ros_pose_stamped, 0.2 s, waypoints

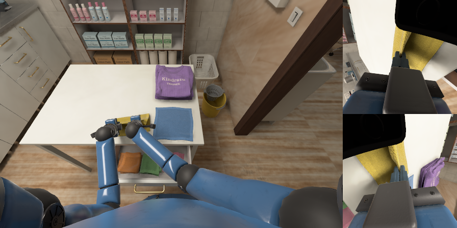R 572 198 854, 68 12 -72, 71 13 69, 5. L 549 325 854, 68 12 -72, -71 -12 -69, 4. Base. Head 0 55. Camera 102 0 1598, 57 0 -82, 0 -100 0
right_pose: {position: {x: 0.5719, y: 0.1985, z: 0.8544}, orientation: {x: 0.595, y: 0.711, z: 0.286, w: 0.242}}
right_gripper: {position: 0.0052}
left_pose: {position: {x: 0.5494, y: 0.3251, z: 0.8539}, orientation: {x: -0.710, y: 0.598, z: -0.238, w: 0.285}}
left_gripper: {position: 0.0042}
base: {forward: 0.0000, left: 0.0000, turn_left: 0.000}
head: {pan: -0.002, tilt: 0.960}

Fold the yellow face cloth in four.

right_pose: {position: {x: 0.5611, y: 0.1966, z: 0.8409}, orientation: {x: 0.592, y: 0.707, z: 0.296, w: 0.251}}
right_gripper: {position: 0.0000}
left_pose: {position: {x: 0.5389, y: 0.3233, z: 0.8408}, orientation: {x: -0.707, y: 0.592, z: -0.249, w: 0.298}}
left_gripper: {position: 0.0000}
